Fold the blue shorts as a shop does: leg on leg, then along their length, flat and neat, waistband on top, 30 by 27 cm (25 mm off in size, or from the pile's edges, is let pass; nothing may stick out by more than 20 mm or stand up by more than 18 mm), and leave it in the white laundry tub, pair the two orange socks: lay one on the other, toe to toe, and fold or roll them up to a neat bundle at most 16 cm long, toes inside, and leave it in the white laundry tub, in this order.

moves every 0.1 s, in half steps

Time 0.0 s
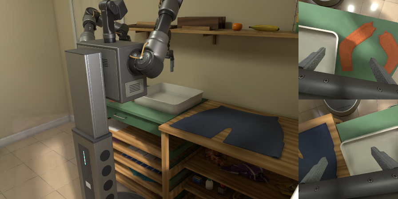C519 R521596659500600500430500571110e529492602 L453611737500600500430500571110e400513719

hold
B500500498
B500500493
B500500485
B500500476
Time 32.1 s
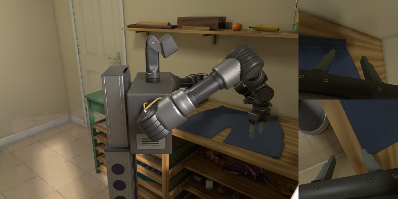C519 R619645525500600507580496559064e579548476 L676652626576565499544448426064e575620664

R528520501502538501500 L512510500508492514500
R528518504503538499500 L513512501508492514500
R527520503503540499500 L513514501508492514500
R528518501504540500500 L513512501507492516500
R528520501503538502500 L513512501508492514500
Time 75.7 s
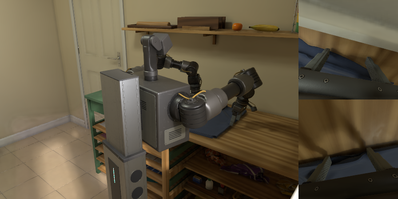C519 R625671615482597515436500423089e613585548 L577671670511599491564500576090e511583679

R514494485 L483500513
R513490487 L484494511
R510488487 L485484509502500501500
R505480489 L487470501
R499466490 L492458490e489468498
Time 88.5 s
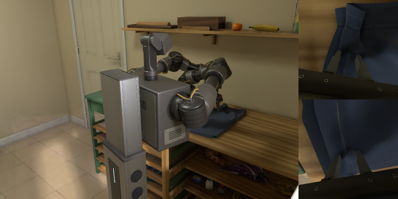C519 R552672617500600500576500436036e584577571 L609672667522597513553500415036e536582659

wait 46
R500500500500500500495 L500498500500500500495
hold
L500500500500500500495
hold
hold
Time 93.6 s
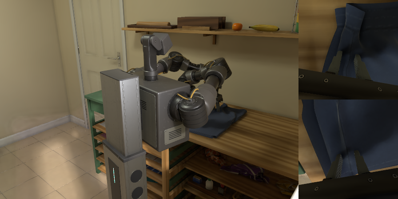C519 R552672617500600500576500436031e584577571 L609672667522597513553500415032e536582659

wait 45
R500500500500500500495 L500498500500500500495
hold
L500500500500500500495
hold
L498500499
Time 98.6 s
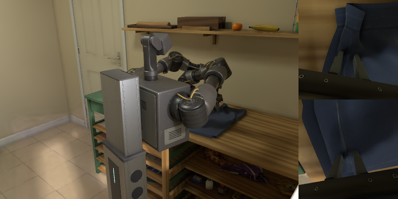C519 R552672617500600500576500436026e584577571 L609672667522597513553500415027e536582659

hold
hold
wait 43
R501500498500500500495 L500500500500500500495
hold
L500500500500500500495
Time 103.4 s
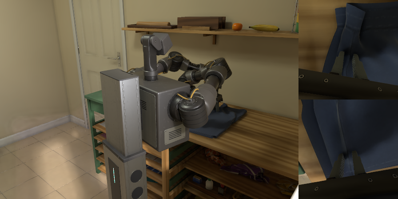C519 R553673617500600500576500436021e584577571 L609672667522597513553500415022e536582659

L500500500502500501497
L500500500502500501490
L500498500500500500500
L500498500500500500510
hold
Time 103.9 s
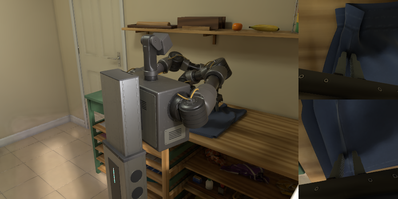C519 R553673617500600500576500435021e584577571 L609672667522597514553500415015e536582659

L500500500500500500500
hold
R500498500500500500495 L500500500500500500495
hold
hold
hold
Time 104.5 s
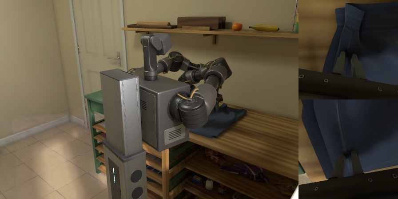C519 R553672617500600500576500435016e584577571 L609672667522597514553500415017e536582659

R498500499500500500492 L500500500500500500492
R498500499500500500492 L500500500500500500492
R500500500500500500495 L500500500500500500495
R500500500
hold
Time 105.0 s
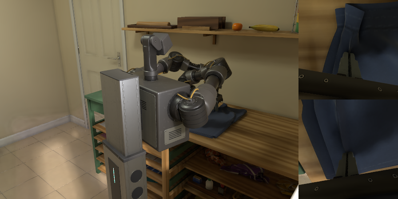C519 R552672617500600500576500435002e584577571 L609672668522597514553500415002e536582659

hold
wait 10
R500494500 L498496499
R500490500 L498492499
R499484502 L500488500498500499500
R497482501 L500486500
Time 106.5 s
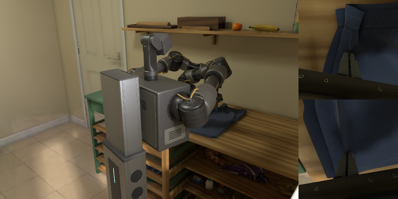C519 R552671617500600500576500435002e584576570 L609671667522597514553500415002e536581659

R496482502502498501500 L499486502498500499500
R494482501 L497486501498498499500
R493480503501500503500 L496484502497498498500
R492478505502500504500 L496482502495500497500
R491478506 L496484507493500496500
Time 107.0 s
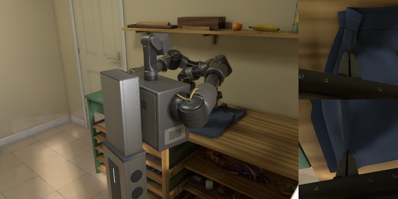C519 R551666618498600501577502436002e584573569 L609667668523597512554497416002e534579661

R491480506503500502500 L496484507493498496500
R490482508502500504500 L493486507493498496500
R487482509504500505500 L493486507493498493500
R484484511504500505500 L492488509491498492500
R482486510504500505500 L492488509490498494500
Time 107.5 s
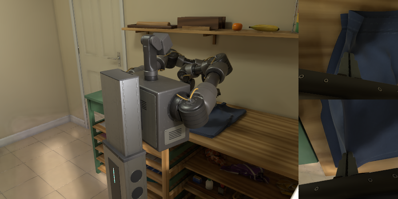C519 R548661620495600504577506436002e584571569 L607664670528596506555489417002e528578666

R481490512504500505500 L489490510490498494500
R483492513506500506500 L489494510490498494500
R483496513506500506500 L489496510488498493500
R483500513506500506500 L491498511488498493500
R483504513505500508500 L491502511491498492500
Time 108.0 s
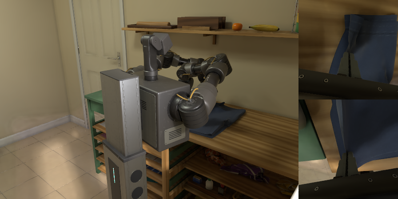C519 R544660623491599507576511436002e584571569 L605662672533595498555480419002e522579672

R484506511505500508500 L492504509491498492500
R485508509504500505500 L493506507490498494500
R485512509504500505500 L492508509490498494500
R486514508 L493510507492498495500
R489516507504500505500 L493512507493498496500
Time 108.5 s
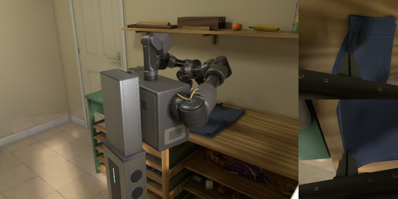C519 R541662625487599511575517437002e584575570 L603664675538592491555470422002e516583676

R491516506 L495512504495498497500
R492518505503500502500 L495512504496498495500
R492518505502500501500 L496512502
R493518503502500501500 L496514502497500498500
R496518502 L499512502
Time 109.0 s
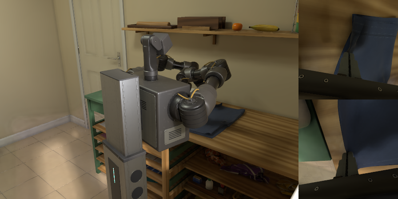C519 R538667627485598513575520437002e584579571 L602667676541590488555465424002e513586679

R497516501 L499512502498500499500
R497514501501500503500 L500510500
R497512501 L498508499
R500508500 L500506500
hold
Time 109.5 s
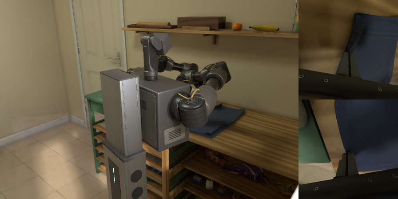C519 R538670627484598513575521437002e584582571 L602670676541590487555464424002e513588679

hold
hold
R497500501502500501500 L497500501
R494502501503500502500 L496500502
R494502501502500504500 L495502504
R494502501504500505500
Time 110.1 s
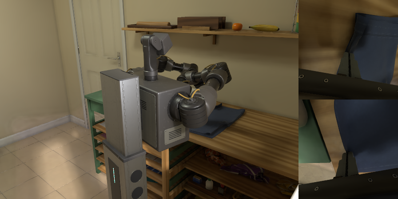C519 R537671627483597514575523437002e585582571 L601670677541590487555464424002e513588679

R495502504504500505500 L496502502
R495502504502500504512 L498502503500500500512
R495500504 L495500504
R495498504502500501517 L495498504500500500519
R496496502 L495496504
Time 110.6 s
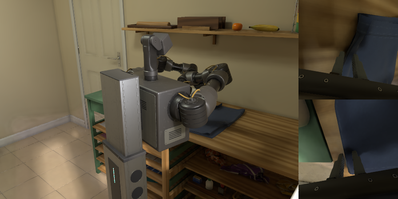C519 R536671629480597516574526438024e586583571 L600670678541590487555464424024e512588680

R496492502500500500509 L496492502500500500510
R497488501500500500500 L496488502
R497486501500500500507 L496484502500500500506
R500480500 L496480502
R503472499500500500503 L498472499500500500504
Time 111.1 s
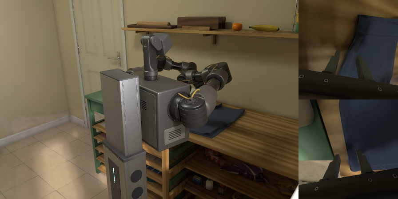C519 R535669629480597516574526438040e585582571 L599668678541590487555464424040e511586680

R506464494e504470490 L500464496
R510460492500500500526e508468486 L499460490500498500526
R515468488500506500500e515474483 L498468492499494502500
R520480484497512501500 L495480492496488502500
R526488481497516501500 L495490492495484504500
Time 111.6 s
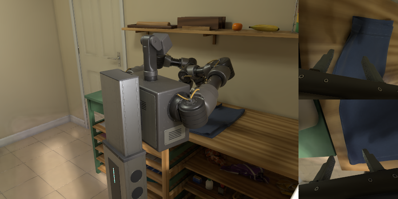C519 R538660627481597517572526435069e588576568 L599660677541590488558464427070e510582680

R529488480497516501500 L497490493495480504500
R532486480497518501500 L495488492496478507500e503484495
R534486479494520501500 L494488491496476507500
R537486478494522501500 L493486489494476506500
R537486478494524501500 L491488487494474506500
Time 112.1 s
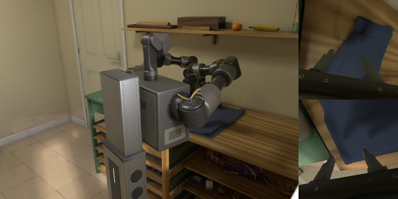C519 R546657622483597517560524424069e595574563 L597657675539592492572464441070e510580679

R542484479494526501500 L490488489493472507500
R542484479494526501500 L491486487493472507500
R543482480494526501500 L491486485493472507500
R545484481494528501500 L489486484495470508500
R547484482494528501500 L488486485495468508500
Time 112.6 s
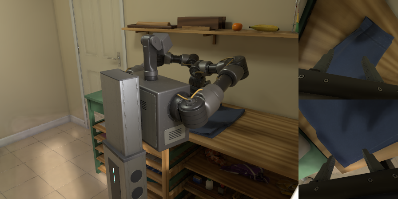C519 R556654617485598516543521412069e601572556 L595654672535593495585466460070e510578679

R548484483494530501500 L488486485492468509500
R549484486493530500500 L487486483492468509500
R550486489493530500500 L486486482492466509500
R550486491494530501500 L486488482492466509500
R550488491494532501500 L486488482492466509500
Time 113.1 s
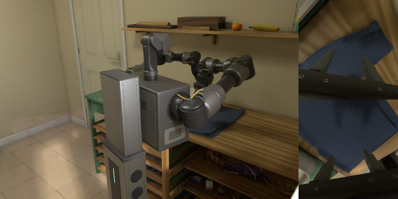C519 R569650613488598515516516403069e606570550 L592651668528596499595472491070e512575677

R549488493494532501500 L485488479492466509500
R550488496493532500500e506488487 L483488478493466507500e506484490
R548488499494530501500e500478488 L483488478493466507500e505476489
R548488502494530501500e497472489 L482488479492466509500e507470485
R547490504494530501500e497480493 L482490479492468509500e507470485
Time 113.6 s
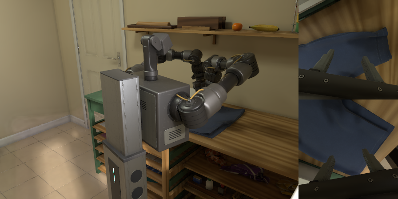C519 R581647612490599512489511401069e608566547 L588648663522598500595479521070e513571675

R549492505494530501500 L483490478492468509500e504472486
R548492506494528501500 L483492478493468507500e505480489
R547492508494528501500e492490505 L483492478493468507500e505480489
R543494510494528501500e486484508 L483492478493470507500e503476488
R542494512496528500500 L482492477493470507500
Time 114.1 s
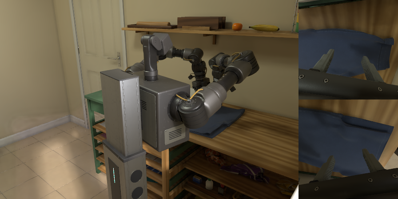C519 R593645614492599510465506406069e606564547 L583646657515599499587487547070e514565672

R539494513496526500500 L483492478493472507500
R538496514496524500500 L485492479493474507500e503486492
R536498513494522501500 L486494482493476507500e502480489
R535498515496522500500 L484496480496476507500e501484491
R531498515497520501500e480500521 L484496480496478507500e499494497
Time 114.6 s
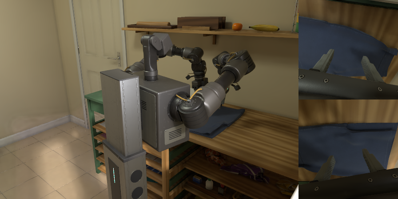C519 R602644618493599507447502415069e603565551 L580644652510599497575495566070e514562670

R529498514497518501500e478494520 L486496482495480504500e500498500
R528496513497516501500 L488496485495482504500
R523498512497514501500 L490498486497484505500
R515500507498510499500 L494498491498490503500
hold
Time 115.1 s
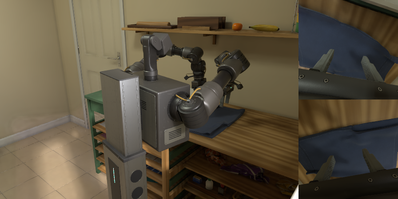C519 R608643621493600506436500423069e599565555 L577644649507600495564500576070e514561670

hold
hold
R499508502500500500506 L501510503500500500506
R501518503498502499500 L501520503
R500528504 L501528506502502501500
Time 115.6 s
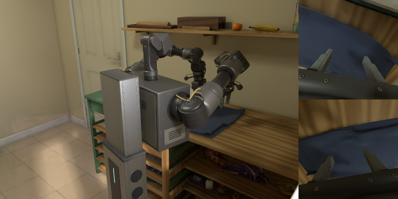C519 R608644621493600506436500423075e599566556 L577645649507600495564500577076e515562670

R500532504498502499500 L503532507503504502500
R500536504498502496500 L504536505502504504500
R501540503498502496500 L502538504
R501542506498502496500 L503540507503502502500
R501542506498504496500 L502544508503502502500
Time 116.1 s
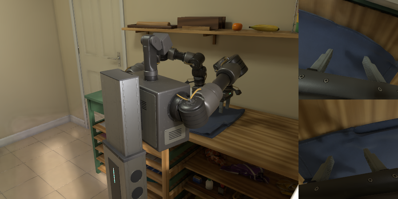C519 R608654622496600503434500425075e598572559 L577654651504600496566500575076e518568670

R500542507 L503544507502504504500
R500542504498504499500 L503544507502504504500
R500542504497502498500 L503542507
R501540506498502496500 L501540506503502502500
R500538504498502496500 L501536506503504502500
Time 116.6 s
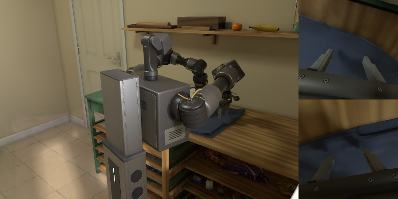C519 R609664623498600501432499427075e596579563 L578664652502600498568500574076e522574670

R500534504 L502534504e513514494
R501530503498502499500 L502530504502502501500
R501524503499502497500 L501524506
R499514502 L501514503
R500506500
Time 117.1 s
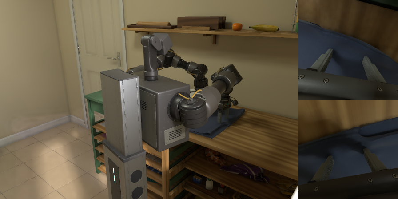C519 R609672624500600500431500428075e595584565 L579672653500600500569500572076e524577669

hold
hold
hold
L500500500
R500502500 L500504500
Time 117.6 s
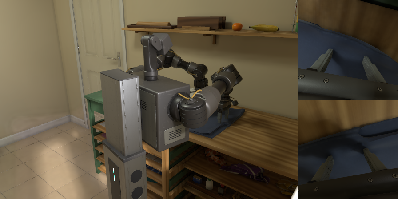C519 R609672624500600500431500428075e595585565 L579672653500600500569500572076e524578669

R500506500 L500506500
R500508500 L500508500
R500508500 L500508500
R498508499 L498508499
R498508499 L498508499
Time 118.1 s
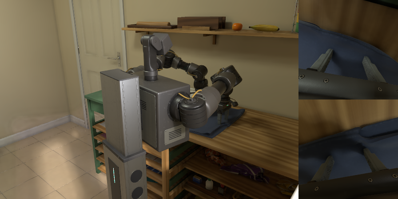C519 R609674624500600500431500428075e595586565 L579674653501600500569500572076e524579669

R500510500 L500508500
R500510500 L500508500
hold
L500508500
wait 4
L500510500
R500508500499500502495 L500508500502500501495
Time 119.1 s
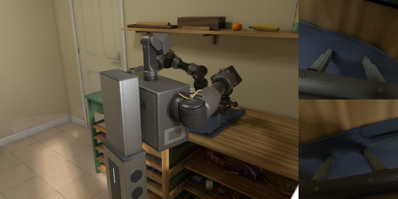C519 R609674624500600500431500428075e595586565 L579674653501600500569500572076e525579669

hold
hold
R500510500500500500500
hold
R500508500
R500508500500500500495 L499510502499500502495
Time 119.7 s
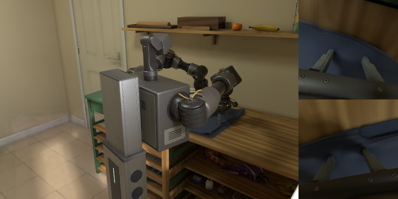C519 R609674624500600500431500428071e595586566 L578674653500600500569499572071e525579669

hold
L501508503500500500500
hold
R502510501499500502495 L499510502500500500494
hold
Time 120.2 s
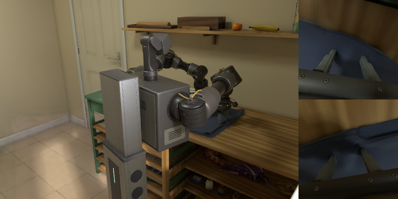C519 R609674624500600500431500428062e595586565 L578674653500600500569500572061e525579669

hold
R502508501500500500497 L501508503
R502508501500500500494 L501508503500500500495
R500510500 L499510502
hold
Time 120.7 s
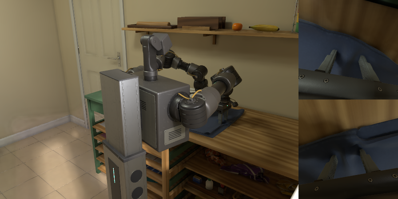C519 R609674624500600500431500428056e595586565 L578674653501600500569500572057e525579669

hold
R502508501498500499495 L501508503499500502495
hold
R502510501 L501510503502500501497
hold
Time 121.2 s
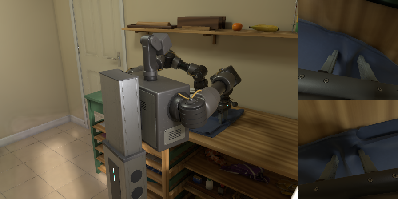C519 R609674624501600500431500428051e594586566 L578674653500600500570500572049e525579669

R500508500499500502494 L499510502500500500497
hold
R502510501500500500500 L499510502499500502497
hold
hold
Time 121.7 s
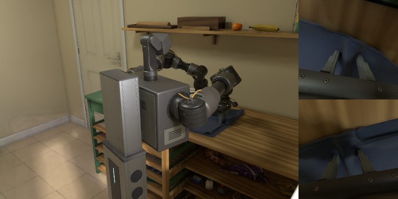C519 R609674624500600500431500428046e595586566 L578674653500600500570500572045e525579669

hold
hold
R502510501499500502495 L501510503500500500497
hold
R500510500500500500500 L499508502500500500497
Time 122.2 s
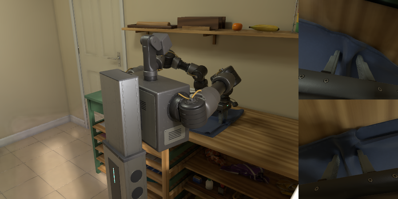C519 R609674624500600500431500428041e594587566 L578674653501600500570500572040e525579669

L499510502
hold
hold
R503508499499500502494 L499510502501498503496
hold
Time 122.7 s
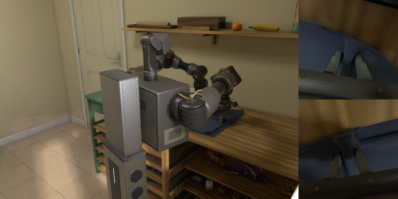C519 R609674624500600500431500428036e595586566 L578674653500600500569500572036e525579669

R503510499
L501510503500500500500
R503510499500500500495 L501510503500500500495
hold
hold
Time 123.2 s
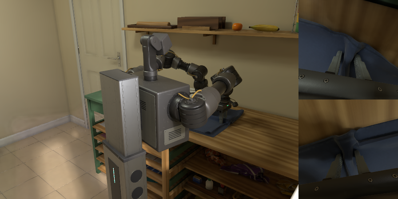C519 R609674624500600501431500428031e595586565 L578674653500600500569500572032e525579669

hold
R502508501498500499494 L499510502500500500494
hold
R501510498
hold
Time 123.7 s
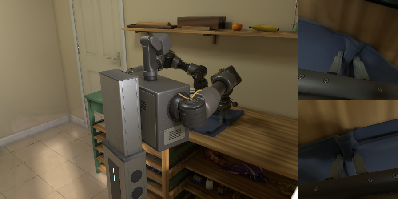C519 R609674624500600500431501428026e595586565 L578674653501600500569499572027e524579669

R503510499499500502495 L499508502499500502494
hold
L499510502
R503508499500500500497
R503510499500500500494 L499510502502500501494
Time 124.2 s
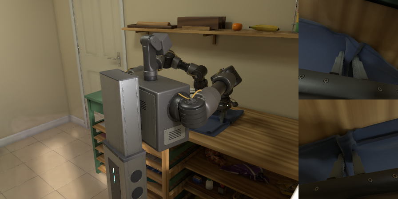C519 R609674624500600501431500428017e595586565 L578674653501600500569500572018e524579669

hold
R501510498
L499510502499500502500
R501508498498500499495 L499510502499500502495
hold
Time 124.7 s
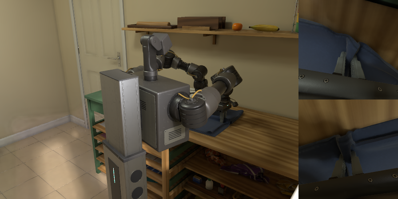C519 R609674624500600501431501428014e595586565 L579674653501600500569499572014e524579669

R501510498 L498510503
hold
R501510498499500502494 L498510503501500503495
hold
hold
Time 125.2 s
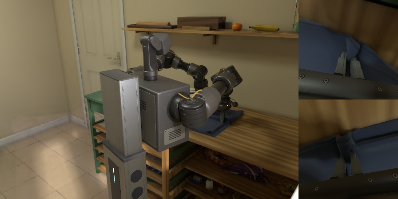C519 R609674624500600501431501428012e595586565 L579674653501600500569500572012e525579669

hold
R503510499498500499494 L497510501499500502496
hold
L496510502499500502495
L496510502501500503495
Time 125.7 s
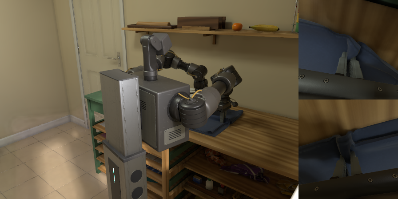C519 R609674624500600501431501428011e595586565 L579674653501600500570500572008e524579669

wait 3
R501508498
hold
hold
R501502498 L496504502
R501496498 L496498502500500500500
R501490498 L497492501
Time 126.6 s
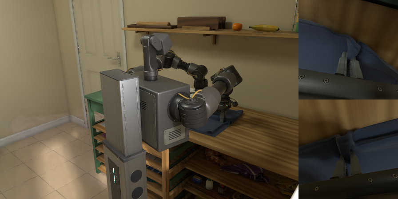C519 R609673624500600500431501428011e595586565 L578673653501600500570500572008e524579669

R501484498 L497484501
R501478498501502498500 L497480501502500501500
R501476498 L497476501503500499500
R501474498 L498476499
R501474498501500498500 L498474499
